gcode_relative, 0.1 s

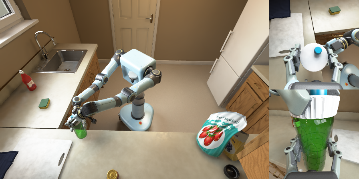R 770 175 107, 44 88 -14, 89 -45 1, 70. L 772 153 203, 39 -59 -70, -83 -56 1, 74. Camera 824 788 973, -49 -51 -71, -73 69 1

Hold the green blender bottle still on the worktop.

T1 G91 G1 X0.0 Y0.0 Z0.0 A0.0 B0.0 C0.0 S56.8
T2 G91 G1 X1.1 Y-0.1 Z1.0 A0.0 B0.0 C3.5 S57.6
